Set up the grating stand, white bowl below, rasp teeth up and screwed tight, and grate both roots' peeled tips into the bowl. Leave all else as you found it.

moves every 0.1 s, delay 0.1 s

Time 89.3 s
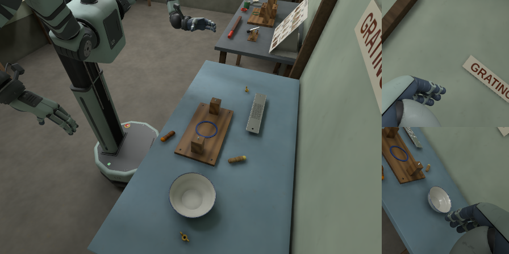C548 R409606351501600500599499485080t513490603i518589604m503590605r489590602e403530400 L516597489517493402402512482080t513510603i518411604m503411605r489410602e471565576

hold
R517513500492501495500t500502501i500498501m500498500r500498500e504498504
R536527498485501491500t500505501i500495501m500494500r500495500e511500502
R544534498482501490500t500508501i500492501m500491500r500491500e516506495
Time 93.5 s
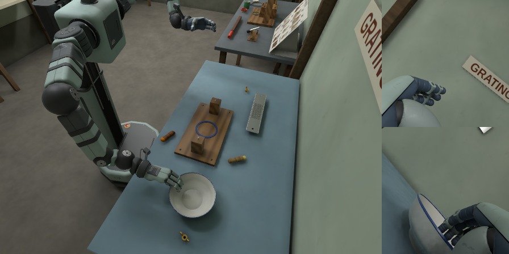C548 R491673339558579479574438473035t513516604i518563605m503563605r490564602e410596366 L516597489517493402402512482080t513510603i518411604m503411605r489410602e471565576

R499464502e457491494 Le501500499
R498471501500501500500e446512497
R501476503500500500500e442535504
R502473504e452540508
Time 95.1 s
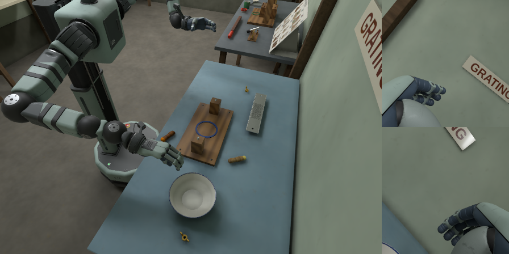C548 R490636339558579479574438472035t513515604i518563605m503563605r490564602e374607368 L516597489517493402402512482080t513510603i518411604m503411605r489410602e471565576

R488500512e490494502
R487499514e489492502
R487497515e488490502
R488498514e490492502
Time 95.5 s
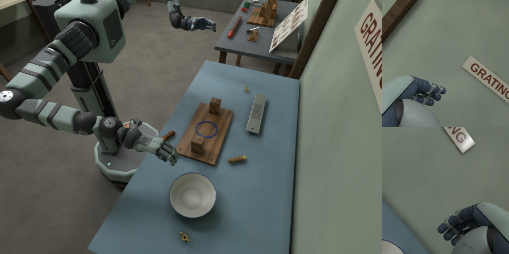C548 R486636344558579479574438472035t513515604i518563605m503563605r490564602e369605369 L516597489517493402402512482080t513510603i518411604m503411605r489410602e471565576

R491497510e494492501
R495498506
hold
hold
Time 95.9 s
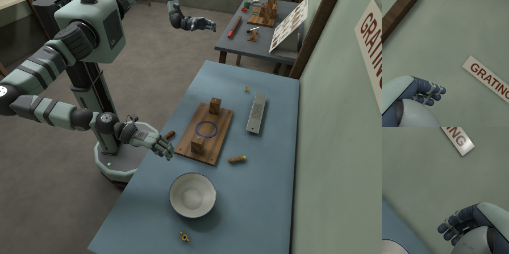C548 R483636348558579479573438472035t513515604i518563605m503563605r490564602e366602370 L516597489517493402402512482080t513510603i518411604m503411605r489410602e471565576

R498502501
R492517498500500501500
R485533494
R482540492
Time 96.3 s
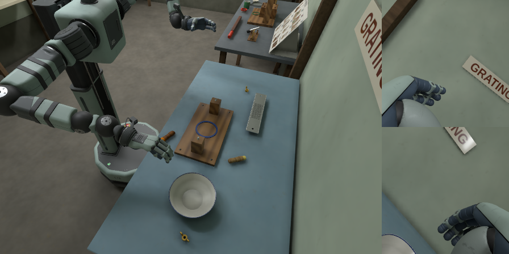C548 R481641347557579479574439472035t513515604i518563605m503563605r490564602e365602370 L516597489517493402402512482080t513510603i518411604m503411605r489410602e471565576

R483540492
R489525496499499500500
hold
hold
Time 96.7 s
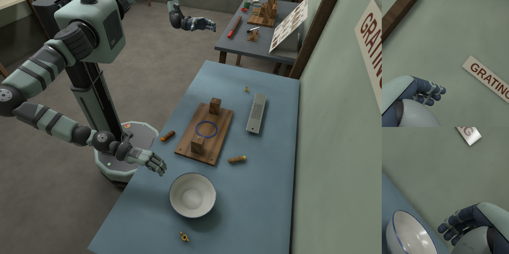C548 R476654344557579479574439473035t513515604i518563605m503563605r490564602e366603370 L516597488517493402402512482080t513510603i518411604m503411605r489410602e471565576

hold
R499499501
R501501500
R508512497
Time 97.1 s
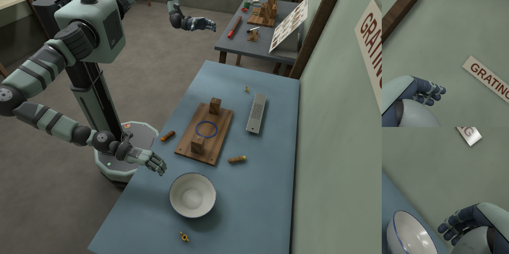C548 R476654344557579479574439473035t513515604i518563605m503563605r490564602e365603370 L516597489517493402402512482080t513510603i518411604m503411605r489410602e471565576

R515524494501501500500
R518528492
R517525492500501499500
R513520494
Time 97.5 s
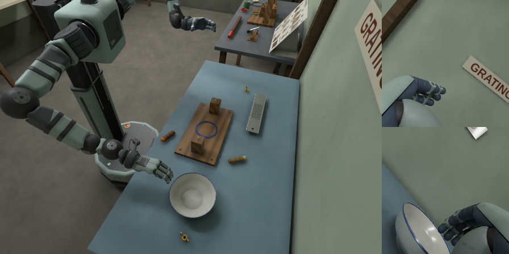C548 R483664341557579479574439472035t513515604i518563605m503563605r490564602e378601366 L516597489517493402402512482080t513510603i518411604m503411605r489410602e471565576

R511516496
R509515497
R508514498
R505508499
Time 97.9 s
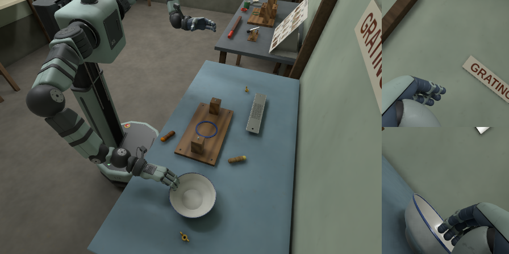C548 R488671339558579479574439472035t513515604i518563605m503563605r490564602e399597364 L516597489517493402402512482080t513510603i518411604m503411605r489410602e471565576

hold
hold
hold
hold
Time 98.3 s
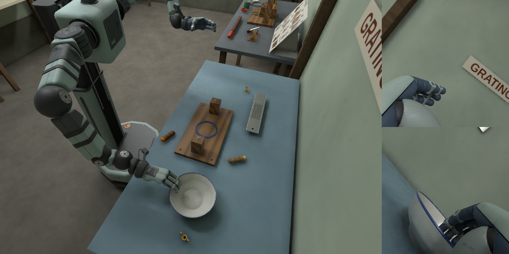C548 R489673338558579479574438472035t513515604i518563605m503563605r490564602e404598365 L516597489517493402402512482080t513510603i518411604m503411605r489410602e470565576

Rt500502500i500498500m500498500r500498500
Rt500505500i500495500m500495500r500495500
Ri500495500r500495500
Rt500504500i500494500m500495500r500495500
Rt500504500i500494500m500495500r500495500
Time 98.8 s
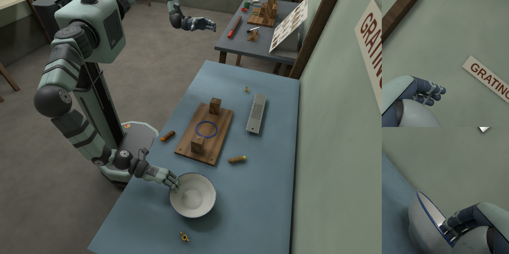C548 R489673338558579479574439472026t513519604i518559605m503558605r490559602e404598365 L516597489517493402402512482080t513510603i518411604m503411605r489410602e470565576

Rt500504500i500494500m500495500r500495500
Rt500504500i500494500m500495500r500495500
Rt500504500i500494500m500495500r500495500
Rt500504500i500494500m500495500r500495500
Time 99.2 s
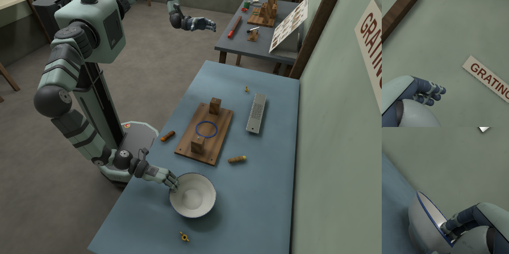C548 R489673338558579479574439472016t513523604i518552606m503553605r490554602e404598365 L516597489517493402402512482080t513510603i518411604m503411605r489410602e471565576

Rt500504500i500494500m500495500r500494500
Rt500505500i500493500m500495500r500494500
Rt500505500i500499499m500495500r500494500
Rt499505500m500495500r500494500
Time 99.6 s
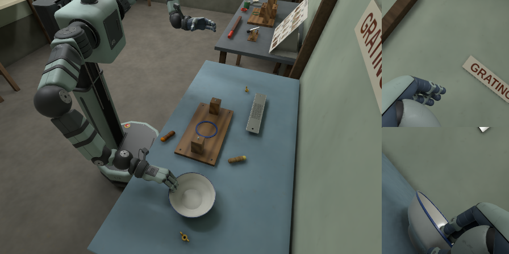C548 R489673338558579479574438472005t513528605i518546606m503547605r490547603e404598365 L516597489517493402402512482080t513510603i518411604m503411605r489410602e471565576

Rt499505500m500496500
Rt500503499i500497499m500499499r500498499
R499499501499500500500t501512495i499491498m500498498r501496498
R499498501t502520490i499486495m500495496r501495498
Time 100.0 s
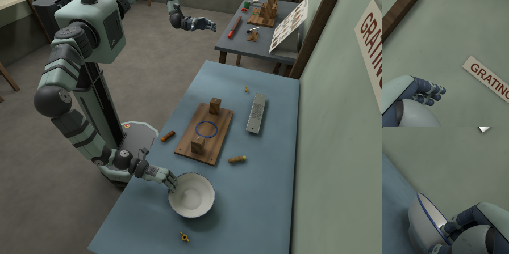C548 R489673338558579479574438472001t513531605i518546605m503543605r489544603e404598365 L516597489517493402402512482080t513510603i518411604m503411605r489410602e471565576

R499494501t502522489i499486494
R499489501m501494497
R499481501t501514495i499490496m501497499
R500473501
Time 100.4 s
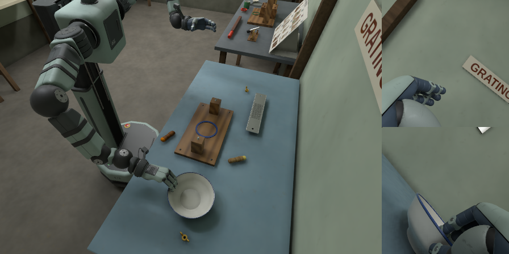C548 R489670338557579478574438472000t514533604i520544605m504542604r490543603e402597364 L516597488517493402402512482080t513510603i518411604m503411605r489410602e471565576

R500463501t500517493i497489495
R500460503500499500500t500520491i497487494m500497498e449517503
R500471504t501522490i497486494m500496498r500496498e467516505
hold
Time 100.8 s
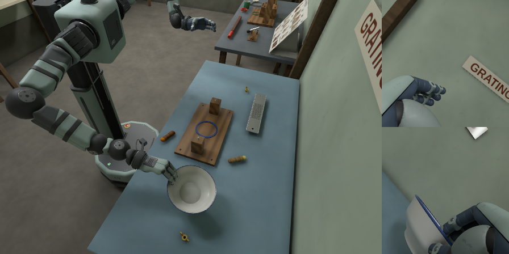C548 R489656338558579478574438473000t514532604i519544605m504542604r490543603e383599365 L516597489517493402402512482080t513510603i518411604m503411605r489410602e471565576

Ri497486493r501495498
hold
hold
B501501494
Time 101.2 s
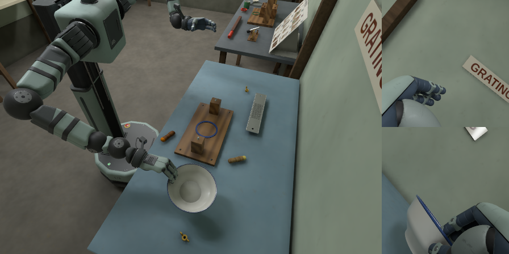C548 R489656339557579479574439473000t514532604i518544605m504542604r490542603e381601365 L517597488517493402402512482080t513510603i518411604m503411605r489410602e471565576

B501502483
B502503470
B503504458
R499498501499500499500 B505505448
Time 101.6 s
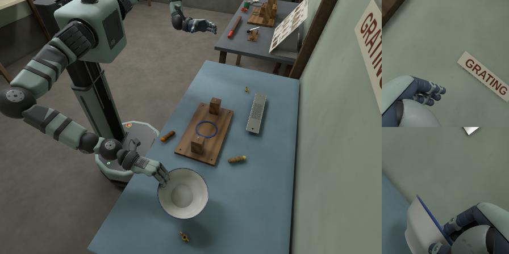C548 R480655333556579475572439468000t514533604i518544605m504542604r490542603e375601366 L516597482511493401401512488080t513510603i518411604m503411605r489410602e475565573

R499498501 B506507439
Rt500521491i498485493 B506507432
B507508426
B507508422
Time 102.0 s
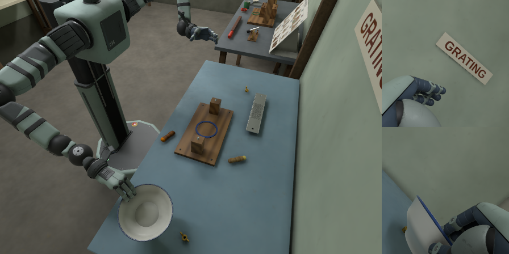C548 R452655321550579465565438456000t514533604i518544605m504542604r490542603e356601372 L515597460492493401401512507080t513510603i518411604m503411605r489410602e490565558

B507509420
B507508420
B507508422
B507507427
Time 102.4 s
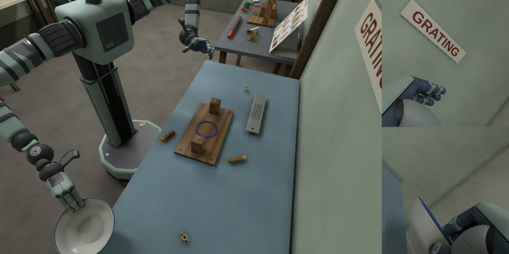C548 R414655313541579454553438442000t514533604i517544605m504542604r490542603e333601385 L507597433470493405405512529080t513510603i518411604m503411605r489410602e506565535

B506507435
Rt499520491i499484493m500497499 B505506442
B504505451
B503504462
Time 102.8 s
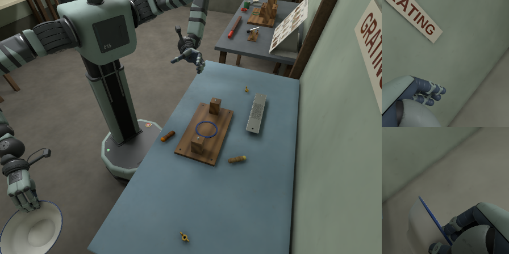C548 R382655312532579447541438433000t514533604i517545605m504542605r490542603e315601399 L497597413452493412412512547080t513510603i518411604m503411605r489410602e515565512

B502503474
B501502486
hold
Ri500483492
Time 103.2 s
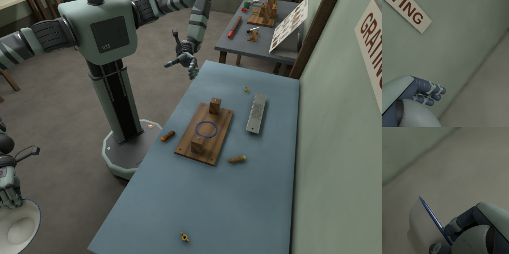C548 R371655314528579445537438430000t513533604i517544606m504542605r490542603e309601407 L492597407447493416416512552080t513510603i518411604m503411605r489410602e517565502

hold
hold
R500494502
R503475503
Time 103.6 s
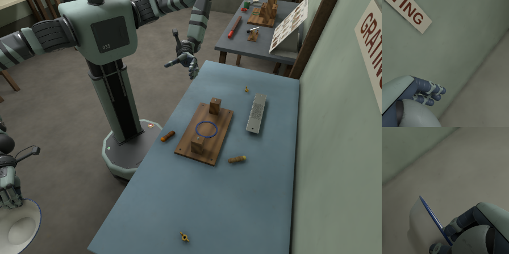C548 R372655314528579445537438430000t513533604i516544605m504542605r490542603e309601407 L492597407447493416416512552080t513510603i518411604m503411605r489410602e517565503

R507457506
R518460516499496500500
R531477527499492500500
R542490534499490499500
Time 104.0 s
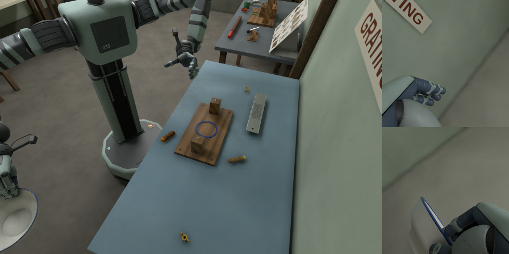C548 R377642318530578446539438432000t513533604i516544605m504542605r490541602e305604413 L492597408447493416416512552080t513510603i518411604m503411605r489410602e517565503

R546496537499490499500
R548499540499489499500
R548498540498489499500
R548498540498489499500t499520491i500482491m500498499r500498499
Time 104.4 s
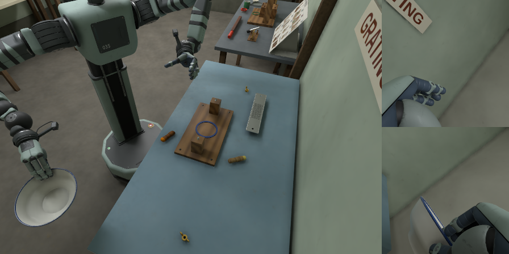C548 R397641333539578450549437440000t513533604i516544605m504542605r490541602e306603411 L492597407447493416416512552080t513510603i518411604m503411605r489410602e517565503

R548498539499489499500
R548499539499489499500
R547499539499489498500i499484492r500496498
R548499539499489498500
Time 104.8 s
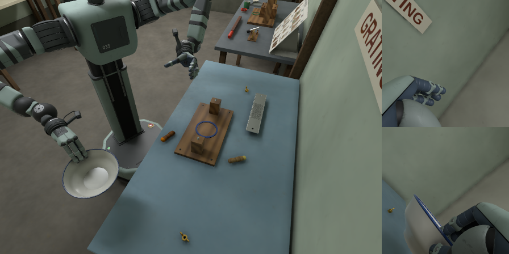C548 R418641349547576455557435449000t513532604i518543605m503542605r489544603e315595400 L492597407447493416416512552080t513510603i518411604m503411605r489410602e517565503

R547499539499489499500
R547499539499490499500
R547498538498490499500i500483491
R549498539498489499500
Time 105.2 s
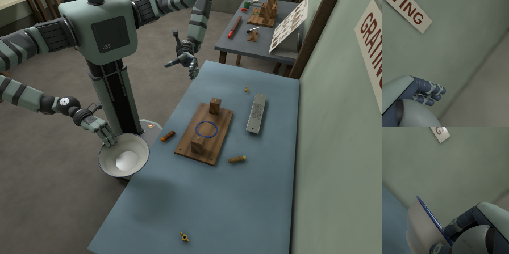C548 R439641365554575462563434459000t512533604i516544605m503542605r489543603e334588386 L492597407447493416416512552080t513510603i518411604m503411605r489410602e517565503

R548499538499489499500
R548499538499489498500e553503489
R547499538499489498500i498484492e551505494
R547498539498490499500e552503497
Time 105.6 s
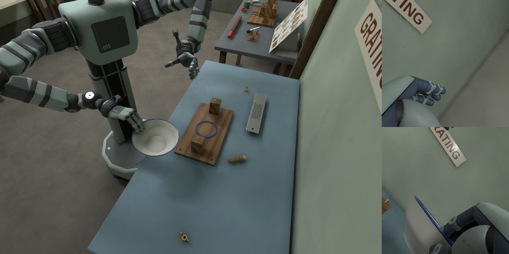C548 R460641381560574471568433471000t512532604i518543605m503542605r488543603e357588378 L493597407447493416416512552080t513510603i518411604m503411605r489410602e517565503

R547498539498490499500e553501502
R548499539499489499500e550500504
R548499538499489499500e548500508
R548499538499489498500e547503512
